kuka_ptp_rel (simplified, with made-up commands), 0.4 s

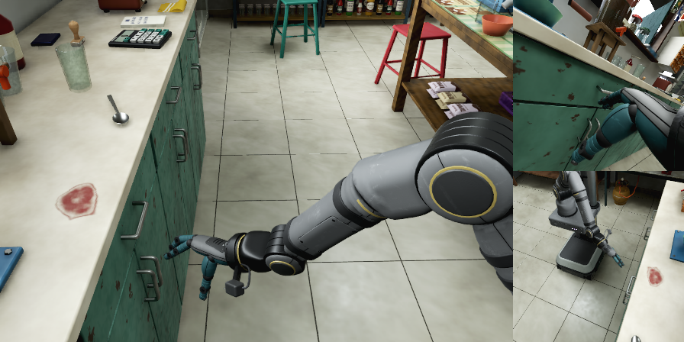R joints -57 36 -3 111 -20 -31 39, 336 481 58, -4 52 -85, 67 64 37, 81, tips 13 -10 103, 18 88 105, 3 90 105. Torso joints 393. Camera -151 370 653, 80 -3 -60, -4 -100 0

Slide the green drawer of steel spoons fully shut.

END
